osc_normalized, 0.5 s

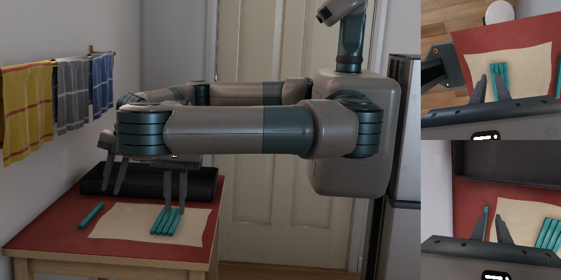R 699 -80 67, 26 0 -97, -97 0 -26, 27. L 480 52 70, 1 -1 -100, 100 0 1, 25. Base. Camera 272 1220 539, 10 -97 -23, -99 -11 3

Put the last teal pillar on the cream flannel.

[0.108, 0.321, -0.121, -0.008, -0.108, -0.002, 0.58, -0.218, 0.331, 0.014, 0.004, 0.003, 0.001, 0.55, 0.000, 0.000, 0.000]
